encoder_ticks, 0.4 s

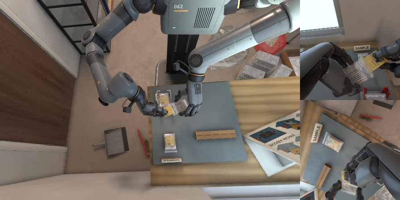R joints 34 61 -24 101 -86 77 -56, 541 -108 161, 12 95 -29, 12 -31 -94, 0, tips 16 40 123, 24 51 125, 6 52 124, -14 43 56. L joints 125 46 -111 117 -116 55 -34, 505 -37 140, 21 -43 -88, -91 -42 -1, 48, tips 17 -13 124, 26 -77 125, 6 -77 125, -15 -77 121. Torso joints 560. Base. Camera 713 -107 786, -34 -9 -94, -8 99 -7
2434,2740,1779,3193,1074,2920,1406,0,16,40,123,24,51,125,6,52,124,-14,43,56,3465,2567,783,3379,723,2673,1656,48,17,-13,124,26,-77,125,6,-77,125,-15,-77,121,560,0,0,2048

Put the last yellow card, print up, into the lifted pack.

2435,2755,1773,3242,1035,2901,1475,0,19,56,117,23,40,120,6,47,121,-14,43,56,3465,2567,783,3379,723,2674,1657,33,19,-33,121,25,-67,123,6,-70,123,-15,-73,121,560,0,0,2048
